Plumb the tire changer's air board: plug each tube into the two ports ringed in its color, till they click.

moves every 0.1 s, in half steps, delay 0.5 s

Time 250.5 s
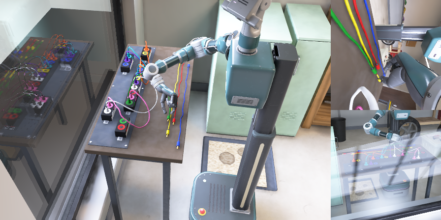C544 R502771528494565425599497490008t515530624i515564625m506543574r490540566l479539560e545728608

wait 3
R500518500
R496534502
R498540502
R498532500
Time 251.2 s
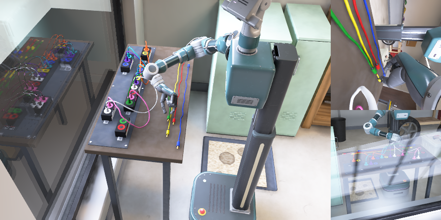C544 R502771528494566425599498490008t515530624i515564625m506543574r490540566l479539560e546728609

R490520501500502500500
R480510500
R482508500
R492512499
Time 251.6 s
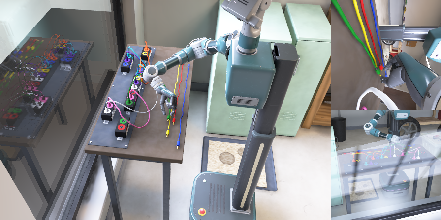C544 R502775529494566425599498490008t515530624i515564625m506543574r490540566l479539560e546729608

R502512498
R504510498
R504508498
R502508498t502503499i501497499
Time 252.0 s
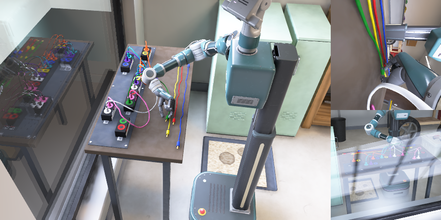C544 R499779529493565424599497489008t515530624i515564625m506543574r490540566l479539560e545731606

Rt502509498i501492498m500500497r500500498l500500498
Rt502514496i502486496r500500497
Rt503516495i503483494m500500497r500500497l501500497
Rt502508498i502486496m500500497r500500497
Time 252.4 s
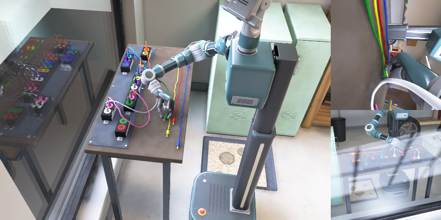C544 R498781529493565424599498489008t514530624i515564625m506543574r490540566l479539560e544731605

R500508498502504500500t501505499i502489497m500500497r500500497l501501497
R502506498502520502500t502513495i503481493m500500497r500500497
R506506497502536502500t503518493i504476491m500500497r500500497l500500498
R506506497500532502500t503519492i504476490m500500497r500501497l500500498
